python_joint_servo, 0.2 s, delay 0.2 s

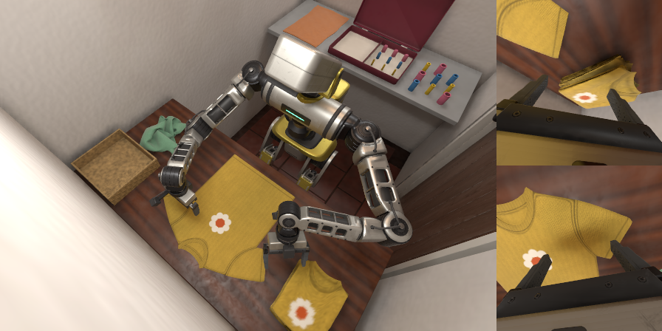R joints 58 17 -39 75 46 -115 34, 535 -160 902, 0 0 -100, 0 -100 0, 110. L joints 80 48 -82 111 -123 100 -79, 483 251 935, 33 33 -88, -67 74 3, 110. Torso joints 388. Base. Camera 695 233 1811, -41 -30 -86, -63 78 3
right.servo_j([1.019, 0.294, -0.678, 1.305, 0.800, -2.000, 0.586])
right.gripper.move(0.110)
left.servo_j([1.400, 0.831, -1.437, 1.931, -2.149, 1.751, -1.381])
left.gripper.move(0.110)
torso.move(0.388)
base.move(0.000, 0.000, 0.000)

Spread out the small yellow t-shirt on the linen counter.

right.servo_j([1.046, 0.312, -0.742, 1.300, 0.820, -1.913, 0.607])
right.gripper.move(0.092)
left.servo_j([1.385, 0.724, -1.411, 1.998, -1.995, 1.808, -1.360])
left.gripper.move(0.091)
torso.move(0.386)
